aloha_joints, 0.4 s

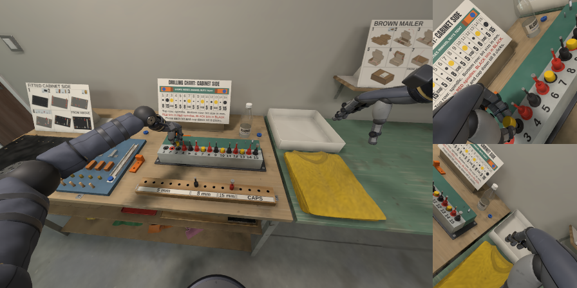R joints 1 113 13 108 108 -59 13, 480 -400 337, 0 0 -100, 98 17 0, 96, tips 15 -12 123, 21 106 124, 4 106 125, -13 107 122, -28 104 102. L joints 75 40 -74 79 70 -57 12, 672 188 118, 0 0 -100, -89 46 0, 13, tips 15 -31 124, 21 -60 126, 4 -57 125, -13 -52 122, -28 -55 109. Torso joints 661. Base. Camera 134 -1 580, 75 0 -66, -1 -100 0
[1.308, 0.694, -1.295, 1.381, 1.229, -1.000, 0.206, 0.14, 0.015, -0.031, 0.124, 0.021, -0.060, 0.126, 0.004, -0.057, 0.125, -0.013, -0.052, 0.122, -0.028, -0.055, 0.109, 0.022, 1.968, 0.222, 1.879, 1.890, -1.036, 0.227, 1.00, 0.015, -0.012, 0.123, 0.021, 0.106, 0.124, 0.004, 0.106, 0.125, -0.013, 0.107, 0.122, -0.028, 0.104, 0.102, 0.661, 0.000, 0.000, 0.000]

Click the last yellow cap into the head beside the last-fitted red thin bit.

[1.295, 0.696, -1.297, 1.384, 1.219, -0.988, 0.211, 0.00, 0.017, -0.046, 0.119, 0.020, -0.049, 0.122, 0.004, -0.052, 0.123, -0.013, -0.052, 0.122, -0.027, -0.055, 0.109, 0.022, 1.968, 0.222, 1.879, 1.890, -1.036, 0.227, 1.00, 0.015, -0.012, 0.123, 0.021, 0.106, 0.124, 0.004, 0.106, 0.125, -0.013, 0.107, 0.122, -0.028, 0.104, 0.102, 0.661, 0.000, 0.000, 0.000]
